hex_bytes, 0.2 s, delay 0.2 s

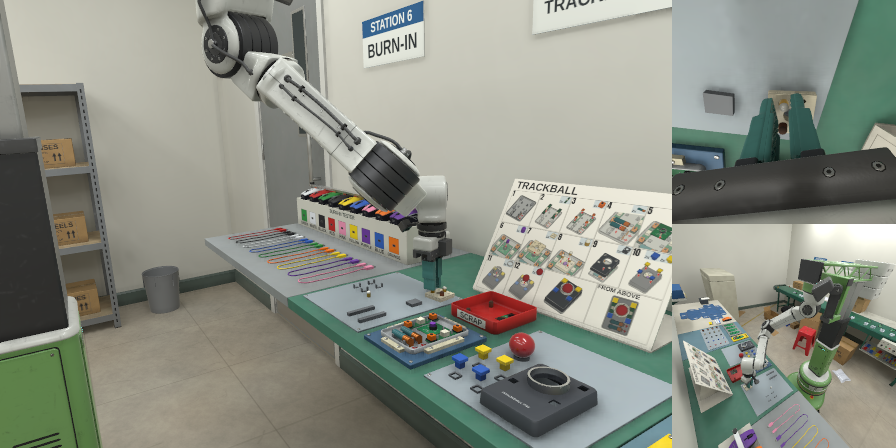R 214 407 1113, 0 100 0, 65 -1 76, 16. Base. Camera 440, -1 22 98, 100 5 0

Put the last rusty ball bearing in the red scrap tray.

7567FC80A7FE7FE9A2D57800800800
